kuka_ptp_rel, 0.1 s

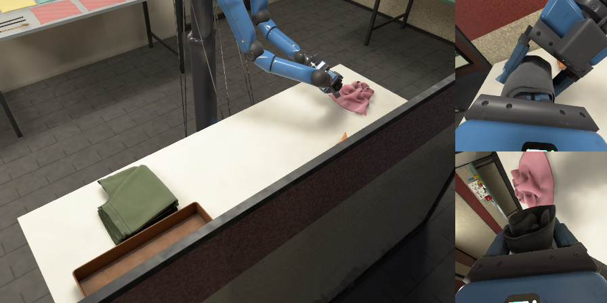R joints 0 19 65 -124 71 21, 604 -44 165, 27 79 -56, -43 -42 -80, 78. L joints -28 5 72 -106 0 -105, 603 -58 176, 86 -45 -22, -50 -71 -50, 8. Torso joints 826. Base. Camera 699 -1733 1246, -26 67 -69, 93 36 0

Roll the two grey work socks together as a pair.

R: GRIP(75.5)
L: GRIP(0.0)
